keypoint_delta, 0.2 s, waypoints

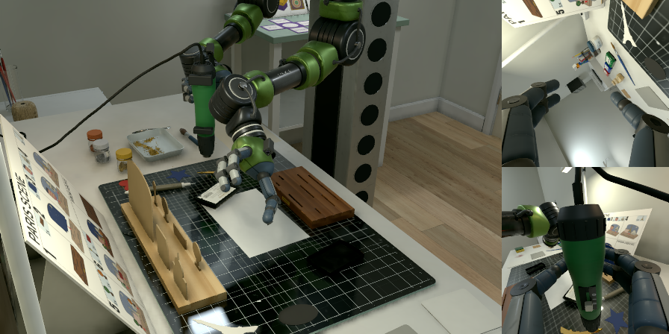R -103 432 1147, -14 0 -99, -99 0 14, 41, tips 0 -30 145, 12 30 146, -12 28 145. L 0 460 749, -5 15 -99, 64 76 8, 75, tips 0 47 146, 12 -46 147, -12 -45 147. Base. Camera 634, 0 47 88, 100 0 0

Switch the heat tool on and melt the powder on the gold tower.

R503500500487499502515499498t500528491i500476493m500475491 L500500500503503500497497499i500500500m500500500 B500500500
